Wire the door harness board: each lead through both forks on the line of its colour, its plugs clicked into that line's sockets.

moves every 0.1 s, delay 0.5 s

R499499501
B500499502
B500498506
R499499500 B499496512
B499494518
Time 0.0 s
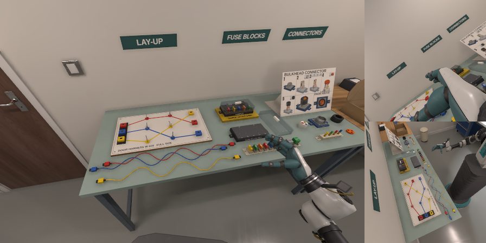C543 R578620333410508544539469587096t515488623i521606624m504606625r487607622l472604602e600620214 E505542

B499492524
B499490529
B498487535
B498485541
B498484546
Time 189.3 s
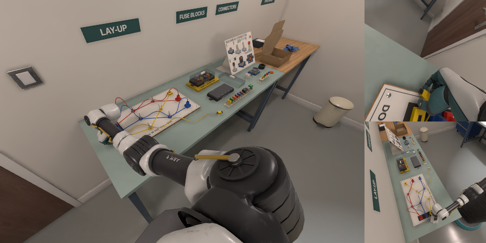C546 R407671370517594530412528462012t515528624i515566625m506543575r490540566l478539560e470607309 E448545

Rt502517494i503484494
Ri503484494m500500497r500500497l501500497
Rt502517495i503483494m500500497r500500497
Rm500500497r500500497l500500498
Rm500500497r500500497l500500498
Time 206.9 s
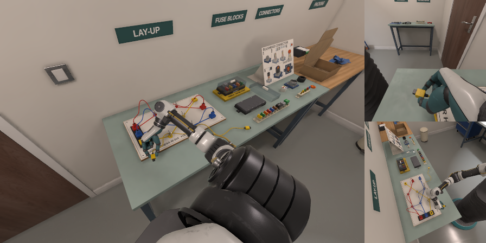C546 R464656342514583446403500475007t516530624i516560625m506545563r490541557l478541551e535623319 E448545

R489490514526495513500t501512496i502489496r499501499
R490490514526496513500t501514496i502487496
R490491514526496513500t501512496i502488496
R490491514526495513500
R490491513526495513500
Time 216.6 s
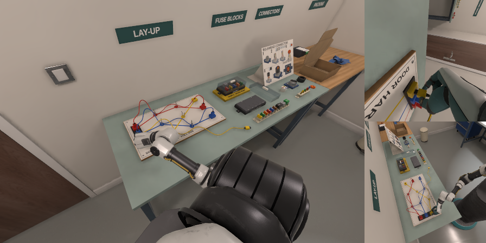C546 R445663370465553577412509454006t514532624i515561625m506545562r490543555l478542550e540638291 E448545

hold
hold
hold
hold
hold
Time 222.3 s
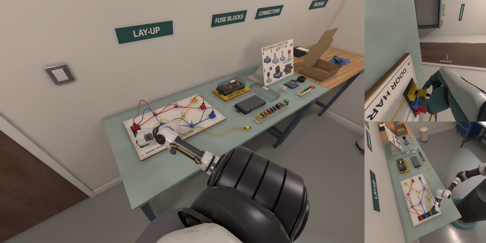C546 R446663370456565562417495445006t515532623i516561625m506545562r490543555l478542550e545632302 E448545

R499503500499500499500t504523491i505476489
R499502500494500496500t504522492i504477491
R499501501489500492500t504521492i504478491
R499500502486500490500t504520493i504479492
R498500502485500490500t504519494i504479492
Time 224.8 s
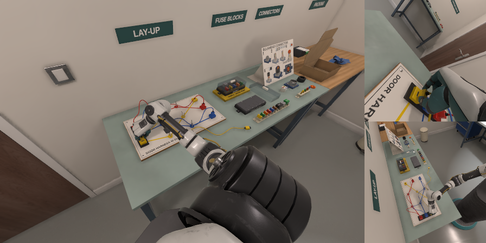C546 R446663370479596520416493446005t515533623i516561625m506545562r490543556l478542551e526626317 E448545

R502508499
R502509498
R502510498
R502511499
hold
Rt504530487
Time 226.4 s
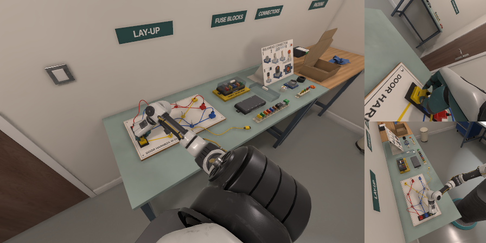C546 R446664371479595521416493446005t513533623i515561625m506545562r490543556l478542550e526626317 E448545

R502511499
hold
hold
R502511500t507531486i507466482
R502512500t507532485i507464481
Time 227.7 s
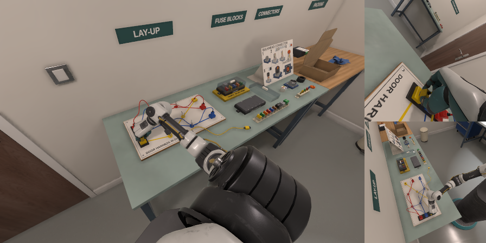C546 R446665371478595521416493446004t512534622i516562625m506545562r490543556l478542550e526626317 E448545

R503512500498502500500
R504511500497504501500
R505511500497505502500
R505512500497505502500
R505512499498504501500
R505512499
R504512500499499498500
R503512501499498498500
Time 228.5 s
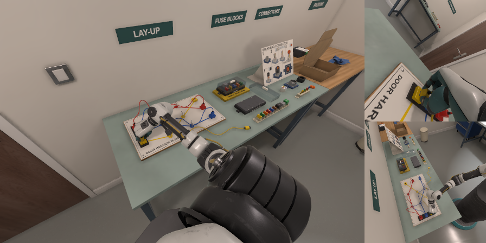C546 R446665371477595519415489449004t511535622i516562626m506545562r490543556l478542550e528626317 E448545

hold
hold
R503510500
hold
hold
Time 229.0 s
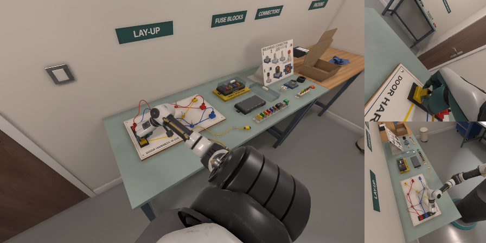C546 R447666371474595518414486452003t511536622i516564626m506546562r490543556l478542550e531626317 E448545

R502506500501498496500
R501502499502497495500
R500498499502496494500t508531486i508461480
R500494499502497494500
R500494499502498496500
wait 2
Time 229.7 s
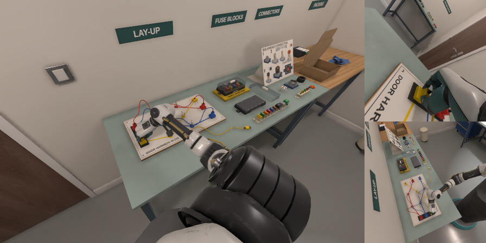C546 R447666371474595518414486450003t511536622i516564626m506546563r490543556l478542550e530626317 E448545

hold
hold
R501496498t505527488i506467485
R502496497t502511497i502487497
R504495496t500499500i500501500
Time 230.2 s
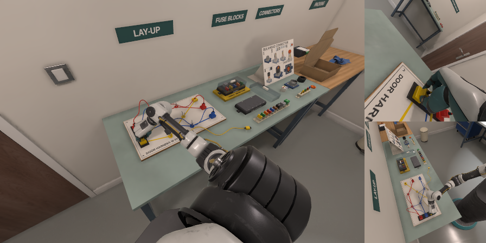C546 R447665370480596520416493447004t513535623i515563626m506546562r490543556l478542550e527626316 E448545

R507494493502499502500t500497500i499503500
R513490487506500506500t501495500i500504499
R518483482510500509500t501486501i500510499m500500502r500499502l500499501
R520472480512500512500t501488501i500508499m500497505r500498506l501498505
R518463481513500513500t501492501i500504500m500498508r500499504l500499504
R513465484511500511500t501497500m500499508r500497504l501499506
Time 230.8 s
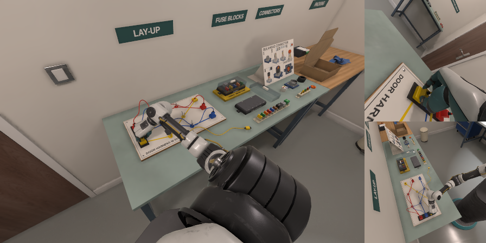C546 R448665369480596520416493446007t513534623i515566626m506546562r490543556l478542550e528626316 E448545

R507472488507500508500m500500506r500498504
R502484494504500504500t501499500l501499504
Rl500500502
Rm500501501r500500502
hold
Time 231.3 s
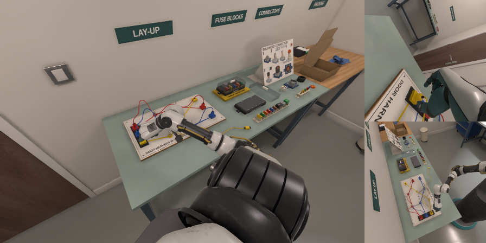C546 R455653362464586537417489445023t514521624i515575625m506543569r490541560l478540555e553620315 E448545

Rr500501501
Rr500501501
hold
B499498501
B497496503
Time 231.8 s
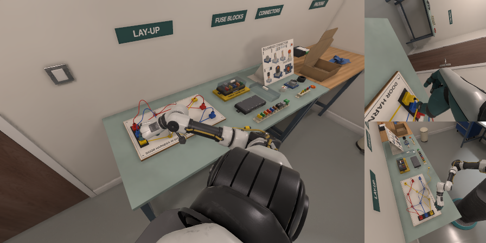C546 R456647360460582541418487444024t515519624i515575626m506543574r490539565l478539559e564610318 E448545

R500499499 B494493505
B492491507
B490488509
B488485512
B485482514
B483480515
B482479516
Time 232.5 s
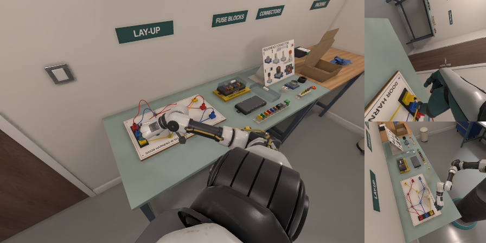C546 R457647360460582541418488444025t515519624i515575626m506544574r490540566l478539559e565610318 E448545

B480476518
B478474520
B476471522
B475470523
B474468524
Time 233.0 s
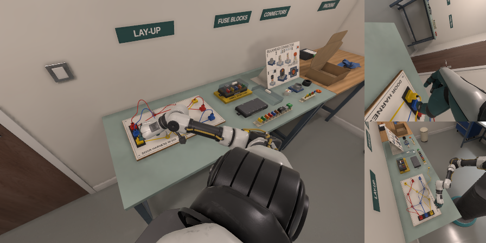C546 R457647360460582541418488444025t515519624i515575626m506544574r490540566l478539559e565610318 E448545

B474468524
B473467525
B472466526
B471465526
B471465527
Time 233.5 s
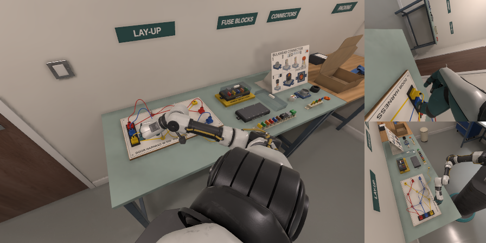C546 R457647360460582541418488444025t515519624i515575626m506544574r490540566l478539559e565610318 E448545

B471464528
B471465527
B471465526
B472466526
B473466525
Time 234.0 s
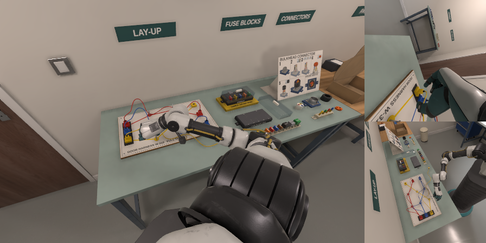C546 R457647360460582541418488444025t515519624i515575626m506544574r490540566l478539559e564610318 E448545

B473467525
B474468524
B475470523
B476472521
B477473521
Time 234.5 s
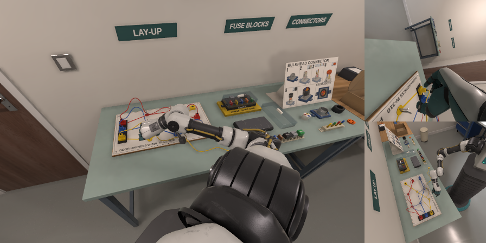C546 R456647360460582541418487444025t515519624i515575626m506544574r490540566l478539559e564610318 E448545

B479475519
B482478517
B483480515
B485481514
B487484512
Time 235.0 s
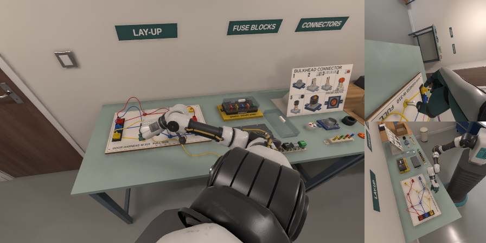C546 R456647360460582541418487444025t515519624i515575626m506544574r490540566l478539559e564610318 E448545

B489487510
B491490508
B494493506
B496496504
hold
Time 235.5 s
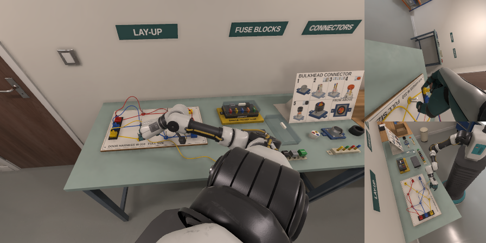C546 R456647360460582541418488444025t515519624i515575626m506544574r490540566l478539559e564610318 E448545

hold
hold
R506500498501506499500
R514501495502512498500
R522502491502517498500
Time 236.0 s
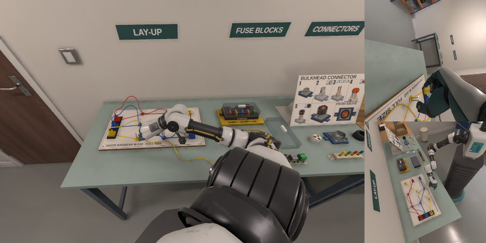C546 R456647360460582541418487444025t515519624i515575626m506544574r490540566l478539559e564610318 E448545

R525501489503520497500
R527501488504522497500
R529501488504524497500
R532503489504525497500
R535503489504526497500
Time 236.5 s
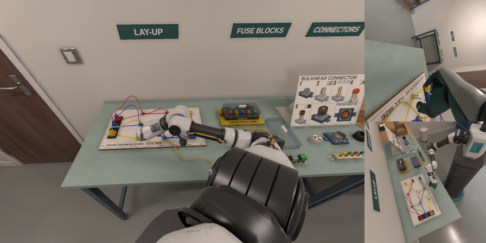C546 R459648359464582545414489451025t515519624i515575626m506544574r490540566l478539559e568608317 E448545

R538503489504528497500
R540502489505529496500
R541502488505529496500
R542503487504529496500
R543503486504529495500
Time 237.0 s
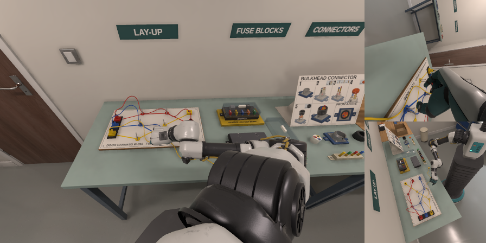C546 R475649355488580558401495485025t515519624i515575626m506544574r490540566l478539559e579605307 E448545

R543503486504529495500
R543504485504529495500
R543504484504529495500
R543504483504528495500
R542504481504528496500
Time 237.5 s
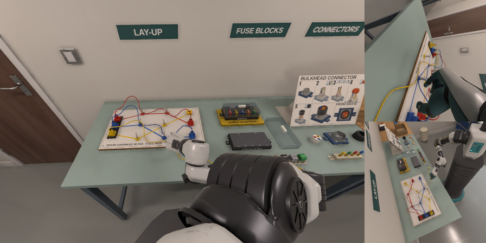C546 R497651349521576561406500533025t515519624i515575626m506544574r490540566l478539559e583615284 E448545

R541506479504528496500
R536511480504526496500
R529516483503521496500
R516519491501512497500
R505517497500505499500
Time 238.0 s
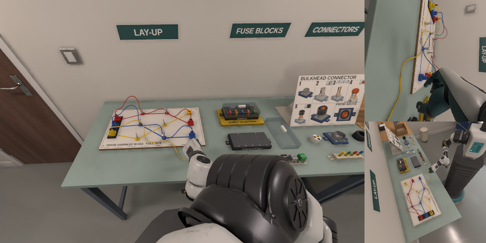C546 R520652342554570547432502574025t515519624i515575626m506544574r490540566l478539559e579621261 E448545

R499510500
hold
hold
hold
hold
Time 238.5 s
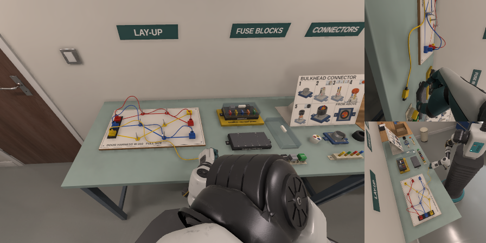C546 R538659332572564527465500594025t515519624i515575626m506544574r490540566l478539559e576622251 E448545

R498499500
R497499501
hold
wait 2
B501501499
B506505490
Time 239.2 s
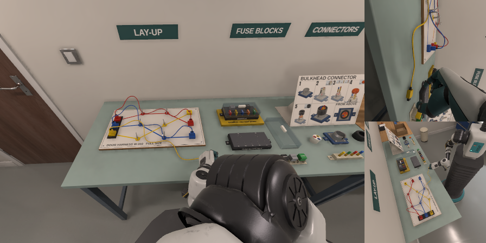C546 R538662332572565526466500594025t515519624i515575626m506544574r490540566l478539559e575623250 E448545

B515513477
B526522462
B535529449
B542534439
B548538431
B550540428
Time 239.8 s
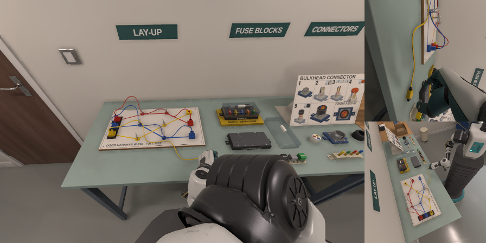C546 R537662333572565526466500594025t515519624i515575626m506544574r490540566l478539559e573623250 E448545

B550539429
B548537432
B544534437
B536529446
B528523458
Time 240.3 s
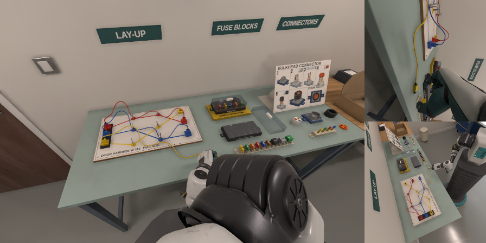C546 R536661333572564526466500594025t515519624i515575626m506544574r490540566l478539559e572624251 E448545

B519516472
B509508487
hold
hold
hold
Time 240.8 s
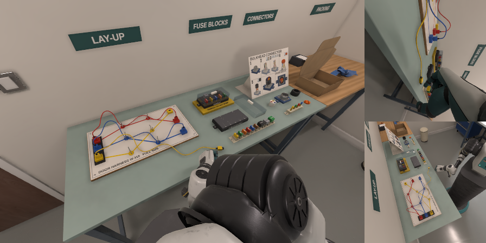C546 R539662333572564526466500594025t515519624i515575626m506544574r490540566l478539559e577623251 E448545

hold
hold
hold
hold
hold
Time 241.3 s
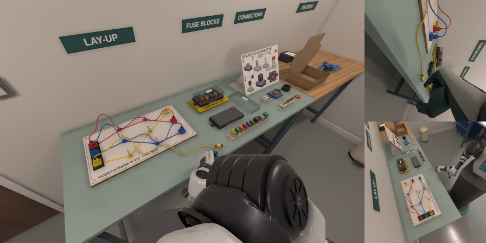C546 R538662333572565526466500594025t515519624i515575626m506544574r490540566l478539559e575623251 E448545

R499496510499502501500
R499493522499504501500
R499490539499506501500
R500489548499508501500
R502487554499511500500
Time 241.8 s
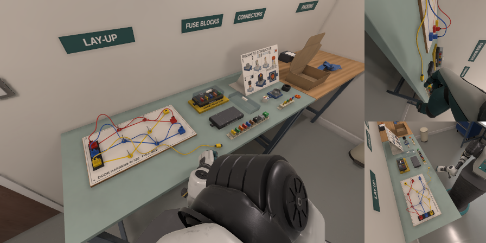C546 R538661333572564526466500594025t515519624i515575626m506544574r490540566l478539559e575623251 E448545

R503487552500512499500
R504495544501511498500
R503505534502509498500
R502513518
R500514506
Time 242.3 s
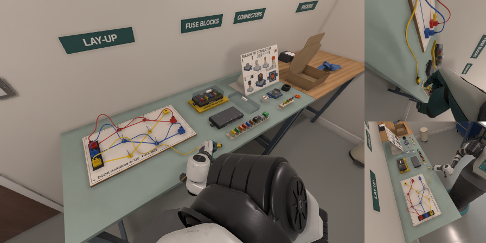C546 R538659346572566520473501596025t515519624i515575626m506544574r490540566l478539559e578622273 E448545

R499509500
R498503499
hold
hold
hold
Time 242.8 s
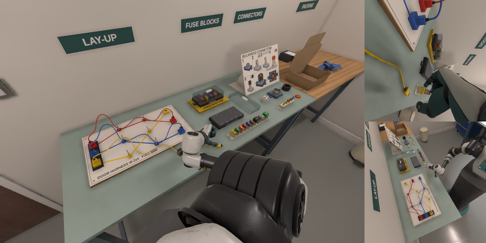C546 R540659364576565508490500599025t515519624i515575626m506544574r490540566l478539559e573620294 E448545

R502504500t500504499i500495499
R505509501t501516497i502484497m500500498r500500498l501500499
R510516503t500505499i500494499m500499500r500500499l501500500
R511520504t501516496i502484496m500500498r500500498l500500498
R510521503t500494502i499506502m500500501r500500501l500500501
R507518501
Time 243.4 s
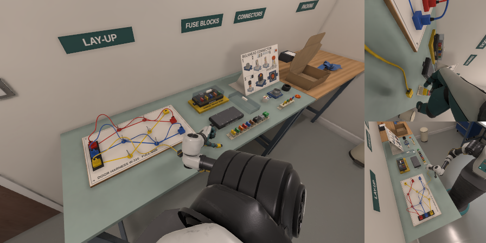C546 R540662365576565508489500599025t515519624i515575626m506544574r490540566l478539559e572622292 E448545

R504513500m500500502
R502508500
hold
R499500500
hold
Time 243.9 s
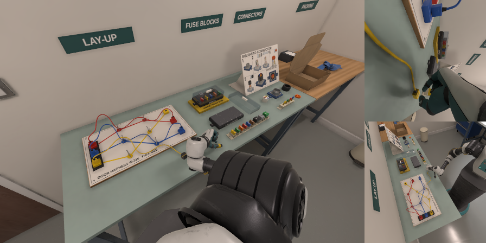C546 R545670366576565508489500599003t516533622i516560623m506543572r490540565l479539558e573621290 E448545

hold
Rt500507500i500494500
hold
Rt500507500i500493500
Rt500505500i500493500
Rt500505500i501493500
Rt501506498i501492498
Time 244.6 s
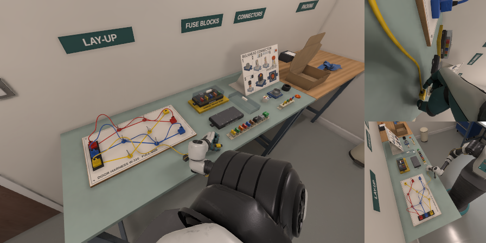C546 R547674366576565508489500599018t515523625i515570626m506543574r490540566l479539560e573623289 E448545

Rt502518494i503481493m500500497r500500498l500500498
Rt503527488i505473487r500500497
Rt502520493i503481492m500500497r500500497l501500497
Rt501514496i502486495m500500497r500500497
Rm500500497r500500497l501501498
